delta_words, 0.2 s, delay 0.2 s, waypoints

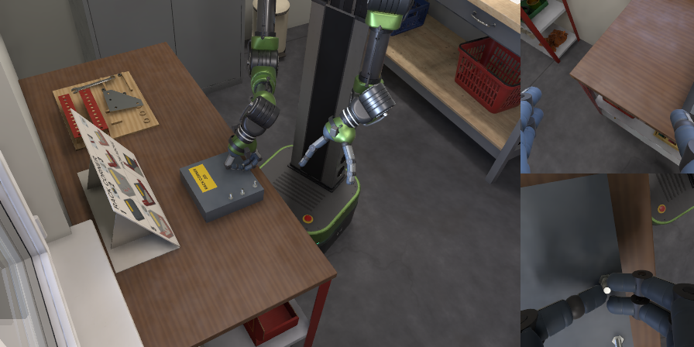R -2 1166 1070, 6 100 8, 91 -8 41, 0, tips 0 -9 130, 12 8 131, -12 6 130. L 232 1016 934, -26 77 -59, -85 11 52, 126, tips 0 75 145, 12 -74 147, -12 -74 147. Base. Camera 1229, 3 74 67, 100 -4 0

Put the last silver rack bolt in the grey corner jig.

R right 0 open 4t500497500i500503500m500502500 L left 1 away 1 B500499500
